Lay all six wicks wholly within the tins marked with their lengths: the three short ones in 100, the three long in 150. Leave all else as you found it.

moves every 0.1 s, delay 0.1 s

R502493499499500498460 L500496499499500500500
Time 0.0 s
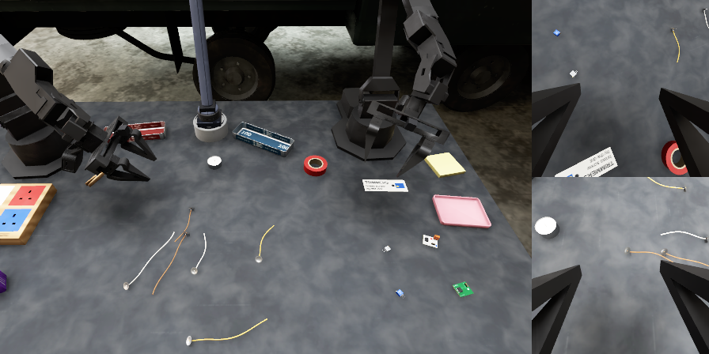C547 R437625370567574499504495400066 L558614360463582456411483543066

R502497496495499500500
R502503491489498501500
R505505483480496504500
R510505474472495506500
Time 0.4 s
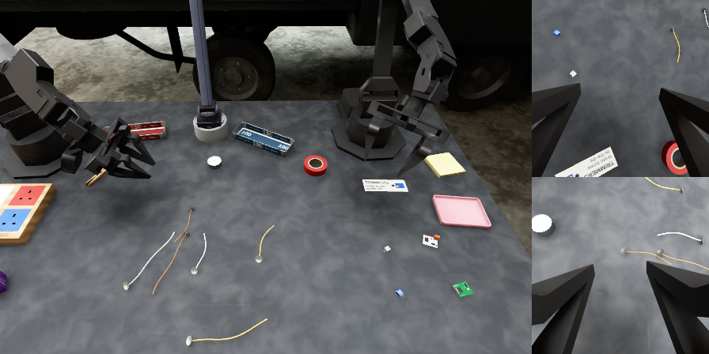C547 R437625368566575493506486401035 L558614360463582457411483543066

R512504470467494510500
R514501467465492512500
R513500467465490516500
R512502467467488521500
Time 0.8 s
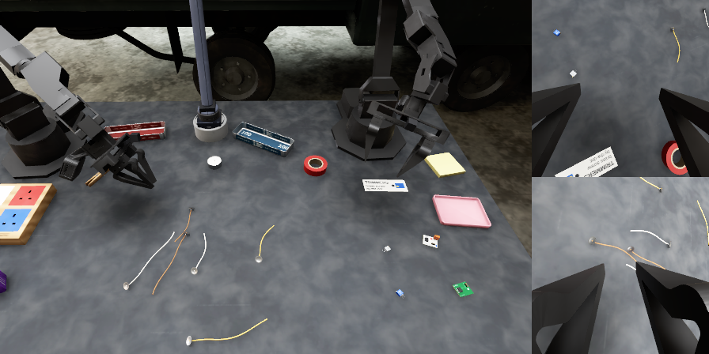C547 R439628360558577474513460409026 L558614360463582457411483543066

R511503466469487525500
R510505466472487528500
R510506465475486531500
R511507464479486533500
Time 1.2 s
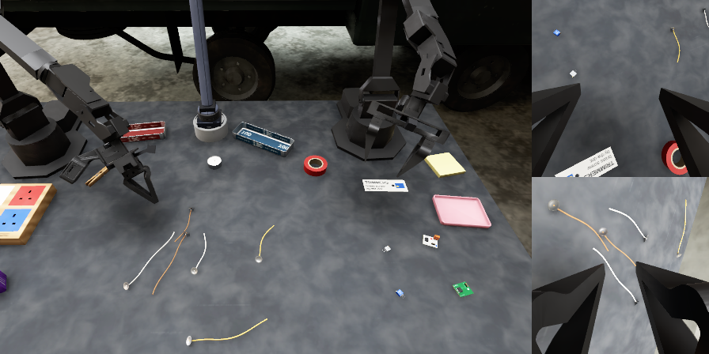C547 R441632349538580454542441431026 L558614360463582457411483543066

R512508463483486535500
R512508462488486536500
R512509461493487536500
R513511462497487535500
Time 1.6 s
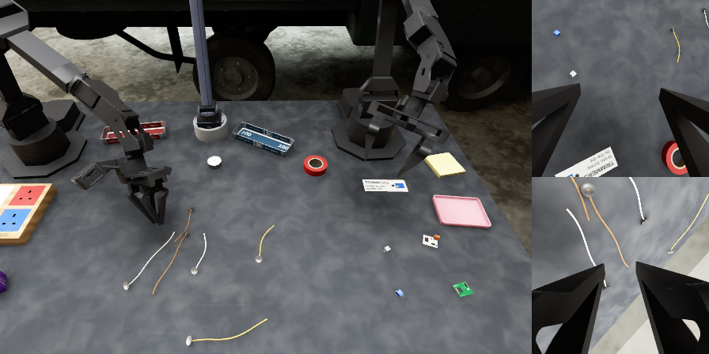C547 R444636338514583447573455448026 L558614360463582457411483543066

R512513463501487533500
R511514465505488531500
R509511470506490525500
R506507476506493518500
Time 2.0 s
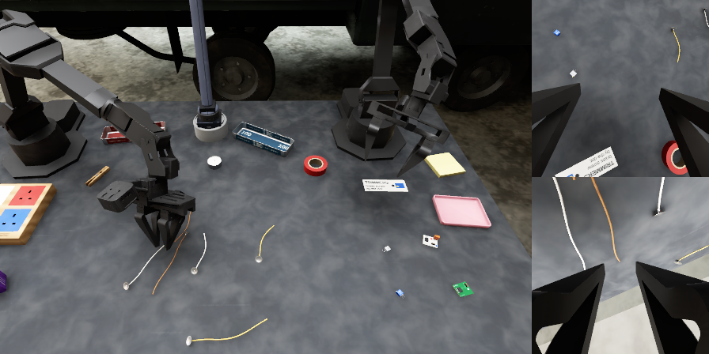C547 R448642328491586450591486460026 L558614360463582457411483543066

R504502483504496511500
hold
hold
hold
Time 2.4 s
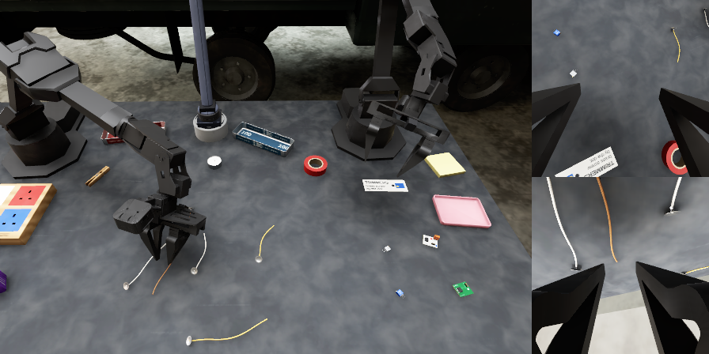C547 R448644324483587453593498463026 L558614360463582457411483543066

R501493496
R500498493499501499500
R498504490499503499500
R493513487500504500500
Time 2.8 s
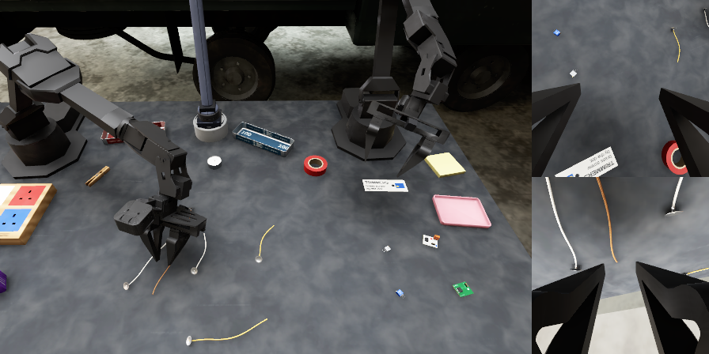C547 R448645324483587453593499463026 L558614360463582457411483543066

R488519486500504501500
R488518488500503501500
R490515491
R494511495
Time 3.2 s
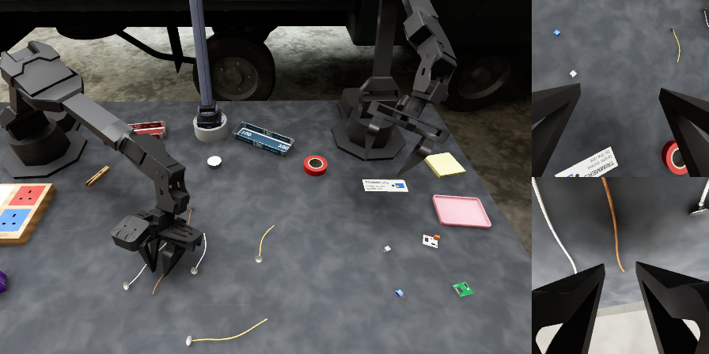C547 R444652321479587455591501459026 L558614360463582457411483543066

R497507496
R499505497
R499504498
R499502498
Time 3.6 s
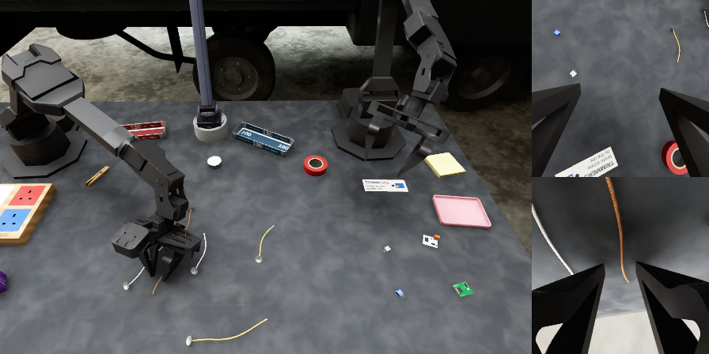C547 R444654321479587455591501459026 L558614360463582457411483543066

hold
hold
R499502498500500500475
hold
hold
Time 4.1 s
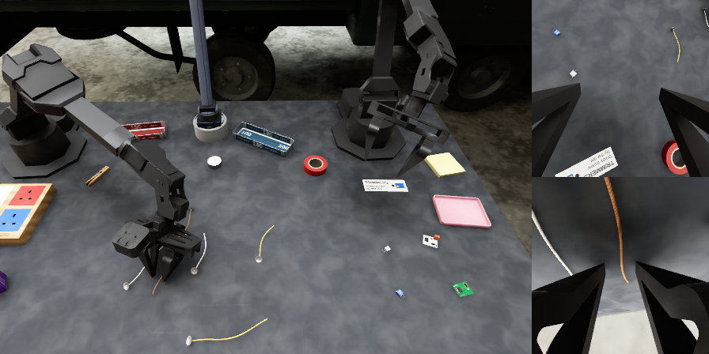C547 R444654321479587455591501459025 L558614360463582457411483543066

hold
hold
hold
hold
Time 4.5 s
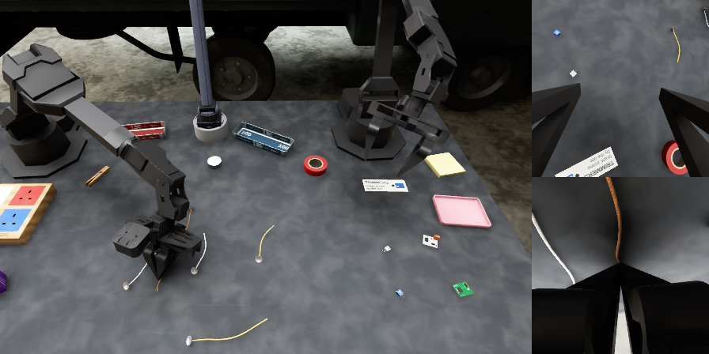C547 R444654321479587454591500460000 L558614360463582457411483543066

hold
hold
hold
hold
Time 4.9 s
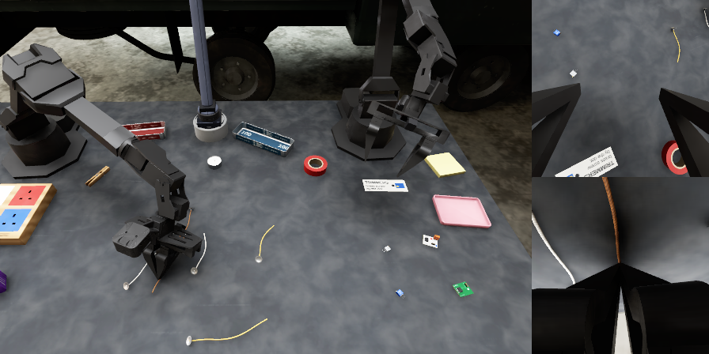C547 R444654321479587454591500460000 L558614360463582457411483543066

hold
hold
hold
R503472496498500497500
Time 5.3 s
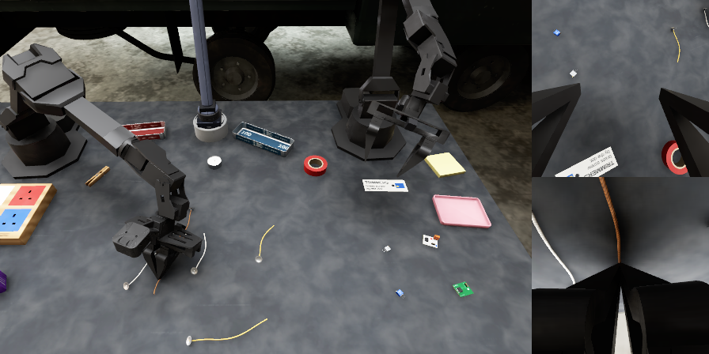C547 R444654321479587454591500460000 L558614360463582457411483543066

R507444494496500494500
R506419495496499494500
R506398496
R504388499495498492500
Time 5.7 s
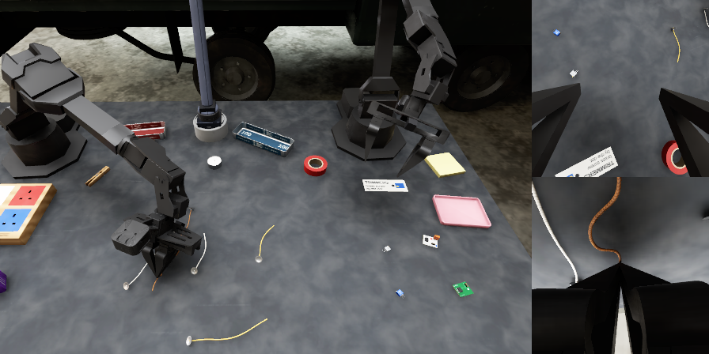C547 R444647321479587455592501460000 L558614360463582457411483543066

R501392505495496493500
R494406518495490492500
R485423534495482491500
R476441550494474489500
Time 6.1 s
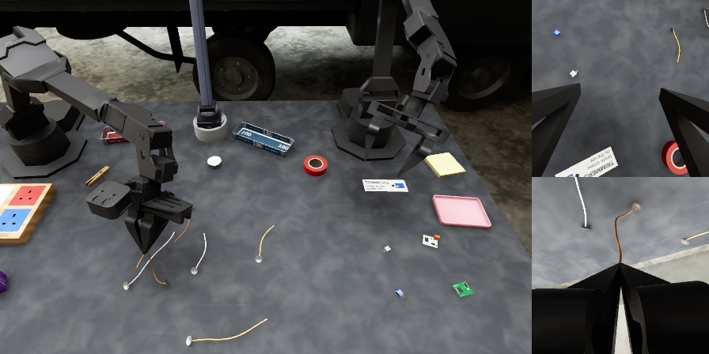C547 R444626322483586453593499464000 L558614360463582457411483543066

R470456560494468487500
R467467567495464486500
R466474569497463485500
R465480569498463484500
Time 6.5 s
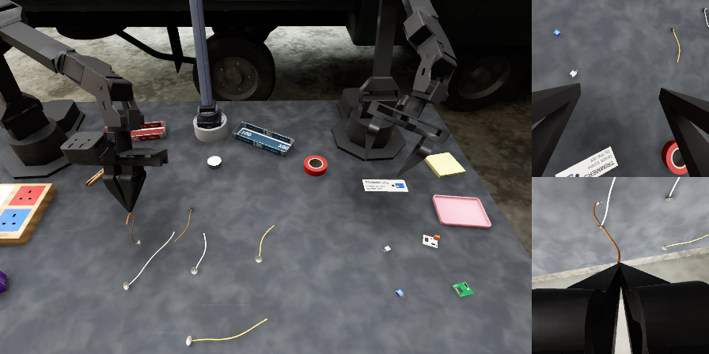C547 R435616340509586449599489499000 L558614360463582457411483543066

R465485568500463484500
R465487567502463484500
R466488566504464485500
R466488565506465486500
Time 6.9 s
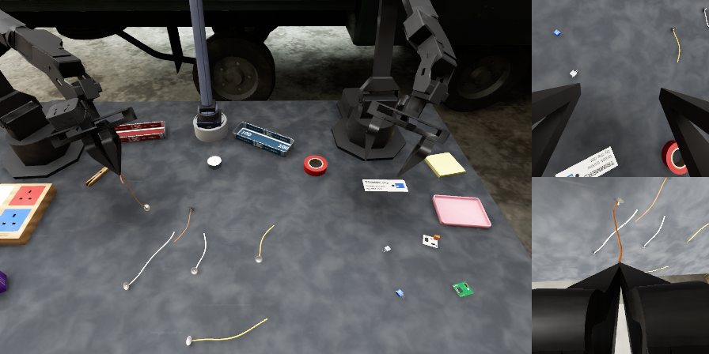C547 R424615361538584462589477539000 L558614360463582457411483543066

R467489566508465487500
R470490567510465488500
R472491569511465490500
R472490569512464492500
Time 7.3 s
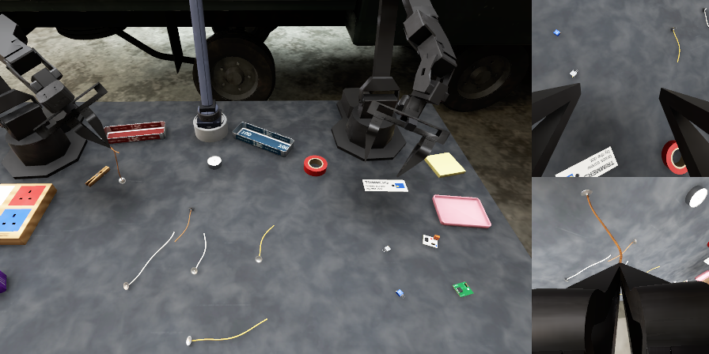C547 R415614379555582485568466566000 L558614360463582457411483543066

R471490569513463494500
R470490570513463496500
R469491572513463498500
R467492573512462500500
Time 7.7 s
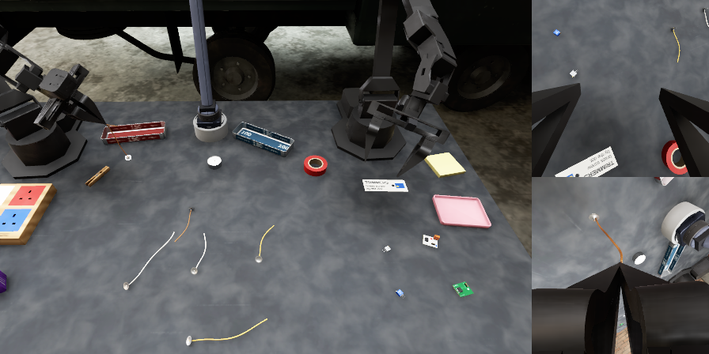C547 R405613403557579524531452582000 L558614360463582457411483543066

R466494572511462502500
R468495566510464504500
R472495557508469505500
R478496544506476505500
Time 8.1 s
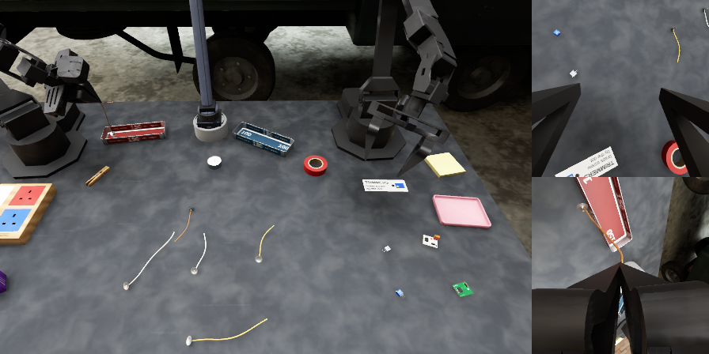C547 R396612422541576550504444583000 L558614360463582457411483543066

R483496532504483504500
R490497520
R494498511502495501500
hold
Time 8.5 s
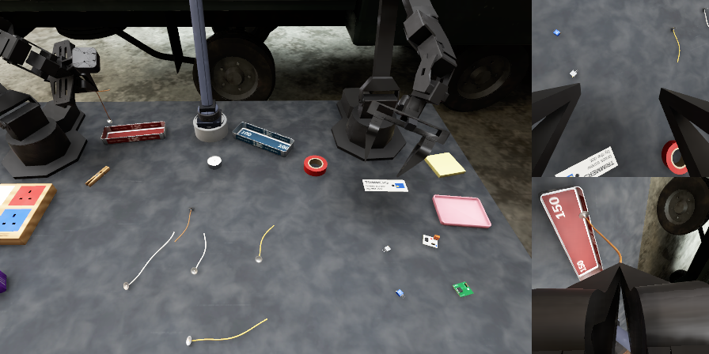C547 R390612433524575561489439579000 L558614360463582457411483543066

R498498503
hold
hold
hold
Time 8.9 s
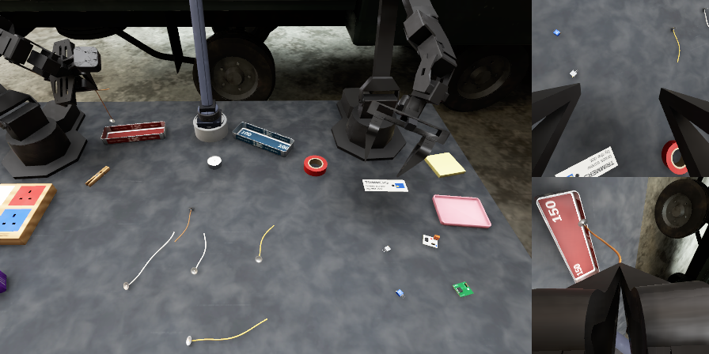C547 R390612434524575562489439578000 L558614360463582457411483543066

hold
hold
hold
hold
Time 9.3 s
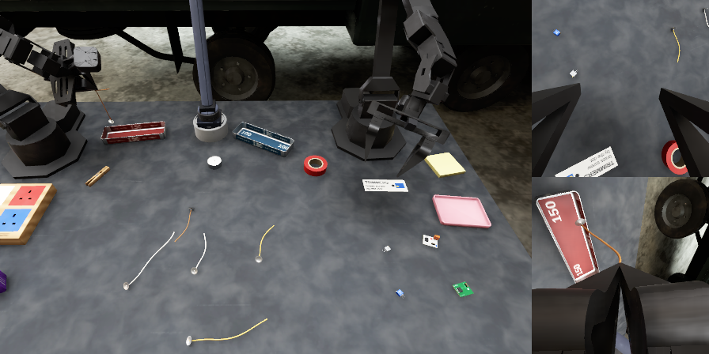C547 R390612434524575562489439578000 L558614360463582457411483543066

hold
hold
hold
hold
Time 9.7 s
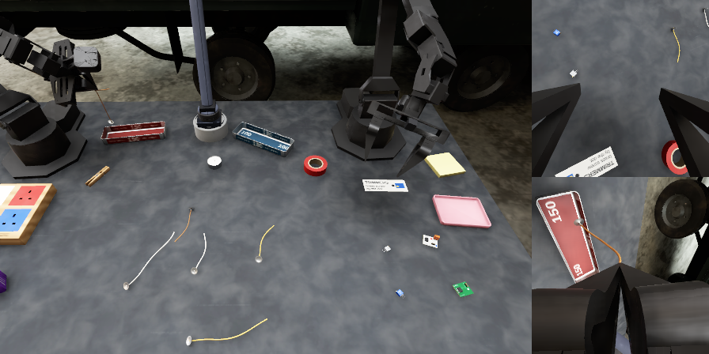C547 R390612434524575562489439578000 L558614360463582457411483543066

hold
hold
hold
hold
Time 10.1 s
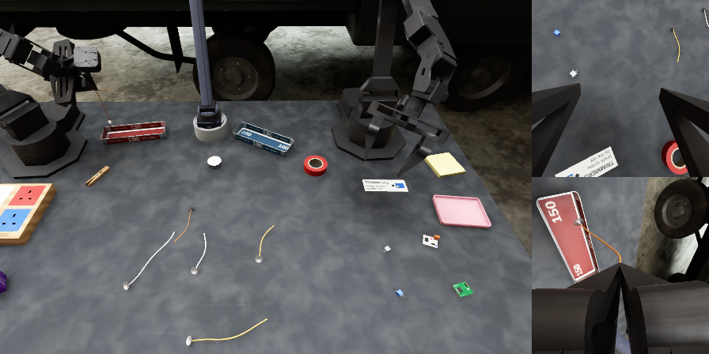C547 R390612434523575562489439578000 L558614360463582457411483543066

hold
R500499502
R502508501500500500500
R504518500500501501500
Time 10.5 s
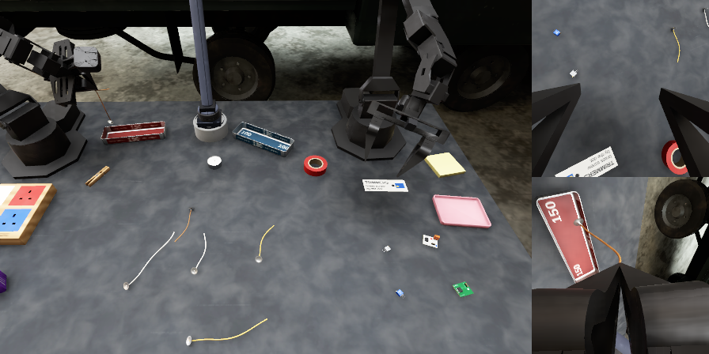C547 R390612434523575562489439578000 L558614360463582457411483543066

R506533498500503503500
R507543497501504505500
R512547499501504506500
R519546501501504506500
